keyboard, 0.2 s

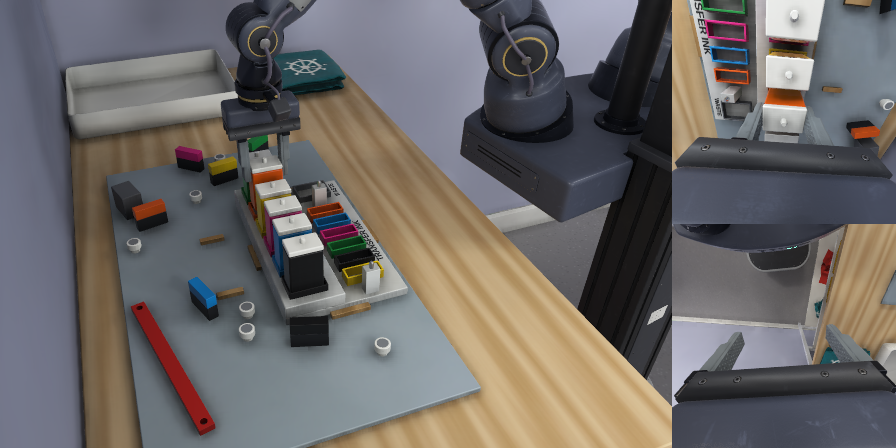R 327 262 1292, 0 100 0, -87 0 -50, 110. L -114 518 853, 0 100 0, -94 0 -35, 50. Base. Camera 644, 0 59 81, 100 0 0

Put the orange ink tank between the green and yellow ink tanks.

L> f4 x10
